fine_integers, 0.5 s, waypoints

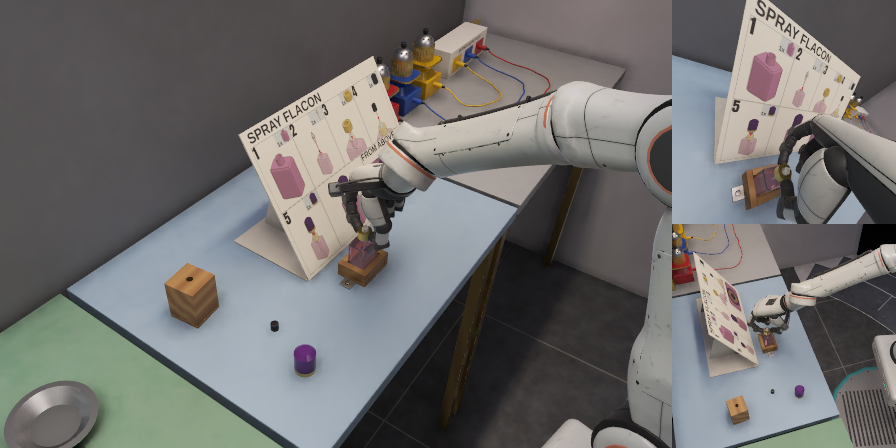R 630 -108 80, 0 0 -100, 87 -50 0, 6, tips 14 46 155, 34 83 157, 9 63 99, -14 58 89, -31 58 80. Camera 48 522 800, 56 -53 -63, -67 -74 2
62994,-10777,8008,27205,15703,-9,555,1415,4596,15510,3426,8279,15654,916,6284,9887,-1358,5792,8852,-3074,5765,7973

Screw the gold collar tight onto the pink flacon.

62974,-10732,7976,27206,15697,-24,0,2570,4746,15320,2633,8225,15446,914,6284,9857,-1368,5836,8817,-3008,5778,7898
